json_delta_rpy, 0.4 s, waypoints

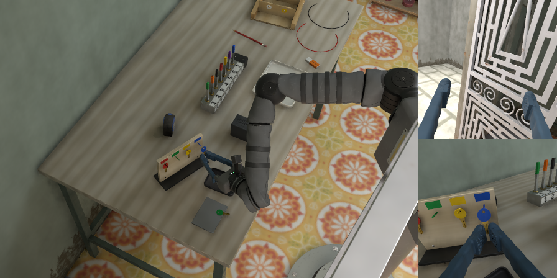R 582 -340 76, 45 -86 -26, -89 -46 0, 5. L 306 632 229, 99 -12 -7, -12 -99 3, 124. Camera 791 580 1508, -13 -56 -81, -98 20 2

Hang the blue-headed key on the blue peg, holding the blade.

{"right": {"position": {"x": 5.7, "y": -10.6, "z": -2.3}, "rotation": {"roll": 0.0, "pitch": 0.0, "yaw": 0.1}, "grip": 0.00}, "left": {"position": {"x": 0.1, "y": -0.2, "z": 0.2}}}
